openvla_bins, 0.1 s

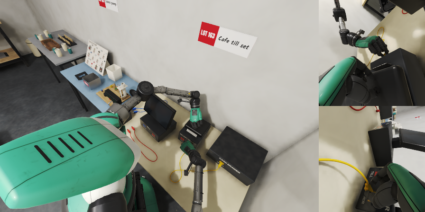R 199 291 983, 38 17 91, -74 -53 41, 2, tips 17 35 124, 16 58 124, 7 46 62, -10 43 56, -22 42 51. L 252 137 986, 34 70 62, 27 -71 65, 10, tips 15 -29 124, 15 -64 125, 6 -44 74, -10 -40 66, -21 -39 60. Base. Camera 963, 2 -68 -74

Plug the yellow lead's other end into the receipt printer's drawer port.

130 127 129 128 128 128 0 128 128 128 128 128 128 128 128 128 128 128 128 128 128 128 128 128 128 128 128 128 28 128 128 128 128 128 128 128 128 128 128 128 128 128 128 128 128 128 128
